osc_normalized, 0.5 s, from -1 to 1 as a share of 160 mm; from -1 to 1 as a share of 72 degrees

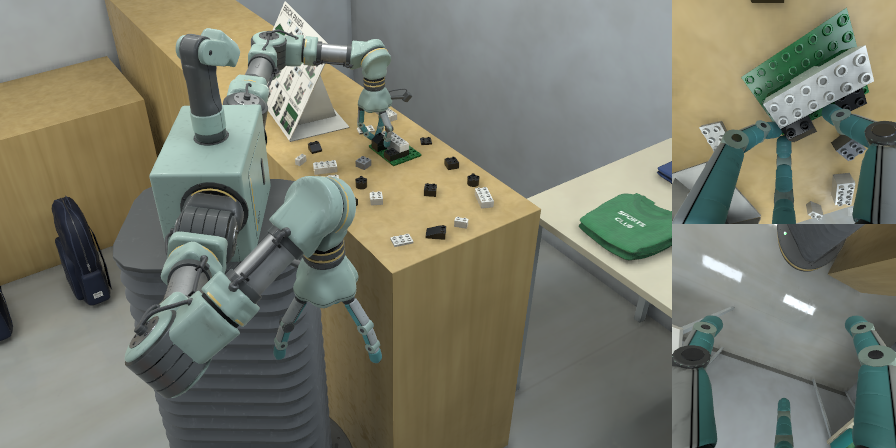R 278 -440 1246, 0 0 -100, 89 46 0, 142, tips 0 -82 147, 71 41 147, -71 41 147. L 331 607 990, 1 -2 -100, 55 -83 2, 35, tips 0 55 145, 9 -5 146, -10 -6 146. Base. Camera 371 -1242 2048, -7 80 -59, 100 5 -5

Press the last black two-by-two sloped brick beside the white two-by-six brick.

[0.000, 0.000, 0.000, 0.000, 0.000, 0.000, -1.00, 0.000, 0.000, 0.000, 0.000, 0.000, 0.000, 0.000, 0.000, 0.000, 0.000, 0.000, 0.000, 0.000, 0.000, 0.000, 0.58, 0.000, -0.054, 0.004, 0.000, 0.000, 0.000, 0.000, 0.000, 0.000, 0.000, 0.000, 0.000]
